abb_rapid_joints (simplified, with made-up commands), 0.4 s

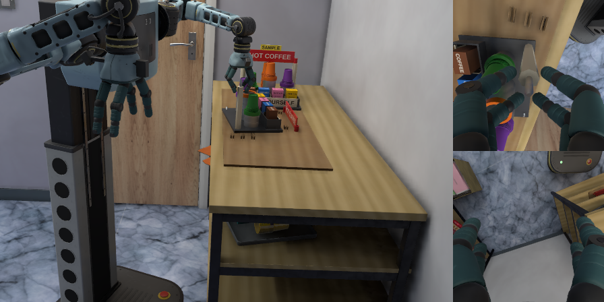R joints -49 80 75 124 99 -115 -63, 319 -411 308, 0 0 -100, 0 100 0, 112, tips 19 -66 131, 19 66 131, -19 66 131, -19 -66 131. L joints 80 112 -86 132 -91 83 -126, 288 422 174, 0 0 -100, -83 -56 0, 28, tips 19 22 131, 19 -22 131, -19 -13 128, -19 13 128. Torso joints 778. Base. Camera 800 -1176 619, -30 87 -39, 94 35 6
T_ROB_R: MoveAbsJ [-49.0,80.3,75.0,123.8,99.3,-114.6,-62.8], v10, fine, tool0;
T_ROB_R: g_MoveTo 111.7;
T_ROB_R: Set_thumb [18.6,-65.9,131.1];
T_ROB_R: Set_index [18.6,65.8,131.2];
T_ROB_R: Set_middle [-18.6,65.8,131.2];
T_ROB_R: Set_ring [-18.6,-65.8,131.2];
T_ROB_L: MoveAbsJ [79.7,112.1,-86.3,132.3,-91.0,83.0,-125.7], v10, fine, tool0;
T_ROB_L: g_MoveTo 28.2;
T_ROB_L: Set_thumb [18.8,22.4,131.1];
T_ROB_L: Set_index [18.6,-22.1,131.4];
T_ROB_L: Set_middle [-18.6,-13.2,128.3];
T_ROB_L: Set_ring [-18.6,13.0,128.1];
Set_torso [778.1];
Set_base [0.0,0.0,0.0];

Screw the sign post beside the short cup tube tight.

T_ROB_R: MoveAbsJ [-49.1,80.3,74.9,123.9,99.3,-114.6,-62.8], v10, fine, tool0;
T_ROB_R: Set_thumb [18.6,-65.8,131.2];
T_ROB_R: Set_index [18.6,65.7,131.2];
T_ROB_R: Set_middle [-18.6,65.7,131.2];
T_ROB_R: Set_ring [-18.6,-65.7,131.2];
T_ROB_L: MoveAbsJ [79.7,112.9,-86.6,136.0,-91.6,82.9,-63.4], v40, fine, tool0;
T_ROB_L: g_MoveTo 29.5;
T_ROB_L: Set_thumb [18.8,22.8,131.1];
T_ROB_L: Set_index [18.6,-23.0,131.4];
T_ROB_L: Set_middle [-18.6,-21.7,130.8];
T_ROB_L: Set_ring [-18.6,21.5,130.6];
